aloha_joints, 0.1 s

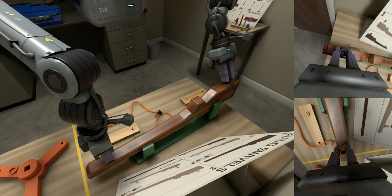R joints 99 32 -125 78 -61 13 -132, 569 -282 111, 0 0 -100, 100 -2 0, 24. L joints 103 47 -116 111 -58 -27 -27, 566 243 194, 53 3 -85, 6 -100 0, 23. Torso joints 590. Camera 813 -254 528, -65 33 -68, 50 87 -5
[1.791, 0.815, -2.020, 1.936, -1.008, -0.468, -0.471, 0.24, 1.723, 0.566, -2.185, 1.356, -1.072, 0.231, -2.312, 0.25, 0.590]

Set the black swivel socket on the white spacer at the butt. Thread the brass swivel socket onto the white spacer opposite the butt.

[1.790, 0.816, -2.021, 1.936, -1.005, -0.469, -0.473, 0.47, 1.723, 0.567, -2.185, 1.359, -1.071, 0.229, -2.312, 0.00, 0.590]
